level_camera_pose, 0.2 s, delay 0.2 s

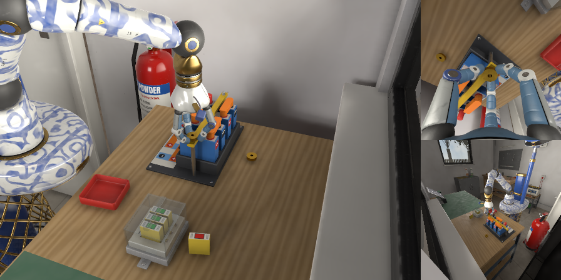R -47 552 745, 1 100 1, -98 1 21, 25, tips 0 -22 147, 16 9 146, -17 11 147. Base. Camera 692, 0 61 80, 100 0 0
R488638436501600501402501521025t500500500i500500500m500500500 B500500500

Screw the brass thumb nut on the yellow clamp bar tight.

R488638436501600501450500587008t500514494i486494492m516488491
